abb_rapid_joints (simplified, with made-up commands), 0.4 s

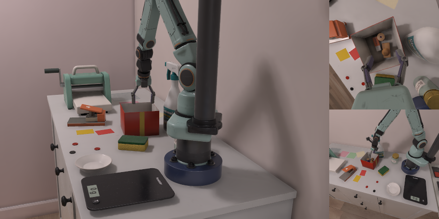R joints 30 27 -19 125 -1 11 -157, 242 -287 130, 13 -32 -94, -93 -38 0, 59. Camera -141 933 469, 23 -93 -28, -97 -24 1
MoveAbsJ [29.6,26.7,-19.1,125.1,-0.9,10.6,-157.2], v10, fine, tool0;
g_MoveTo 58.7;

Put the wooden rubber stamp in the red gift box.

MoveAbsJ [22.8,14.1,-18.0,122.5,5.7,26.0,-155.0], v200, fine, tool0;
g_MoveTo 91.6;
